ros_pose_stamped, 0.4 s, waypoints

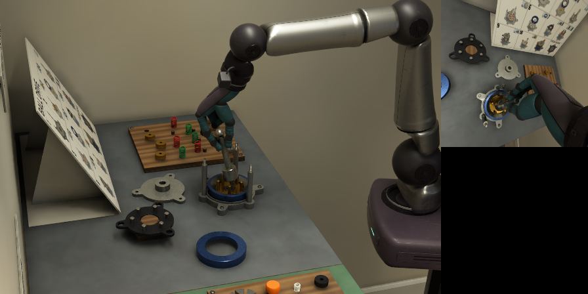R 515 117 120, -30 9 -95, 91 -27 -31, 5, tips 16 35 124, 24 54 126, 6 56 126, -10 43 56, -22 42 51. Base. Camera 454 1466 844, 4 -88 -48, -100 -6 3
pose: {position: {x: 0.5154, y: 0.1174, z: 0.1201}, orientation: {x: -0.791, y: -0.591, z: 0.094, w: 0.126}}
gripper: {position: 0.0052}
thumb: {thumb_x: 0.0157, thumb_y: 0.0345, thumb_z: 0.1244}
index: {index_x: 0.0244, index_y: 0.0535, index_z: 0.1255}
middle: {middle_x: 0.0060, middle_y: 0.0560, middle_z: 0.1256}
ring: {ring_x: -0.0101, ring_y: 0.0433, ring_z: 0.0557}
little: {little_x: -0.0219, little_y: 0.0417, little_z: 0.0511}
base: {forward: 0.0000, left: 0.0000, turn_left: 0.000}

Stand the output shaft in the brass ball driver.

pose: {position: {x: 0.5167, y: 0.1161, z: 0.1130}, orientation: {x: -0.791, y: -0.591, z: 0.094, w: 0.127}}
gripper: {position: 0.0000}
thumb: {thumb_x: 0.0159, thumb_y: 0.0440, thumb_z: 0.1214}
index: {index_x: 0.0229, index_y: 0.0484, index_z: 0.1236}
middle: {middle_x: 0.0063, middle_y: 0.0505, middle_z: 0.1234}
ring: {ring_x: -0.0103, ring_y: 0.0436, ring_z: 0.0554}
little: {little_x: -0.0215, little_y: 0.0417, little_z: 0.0511}
base: {forward: 0.0001, left: 0.0001, turn_left: 0.000}
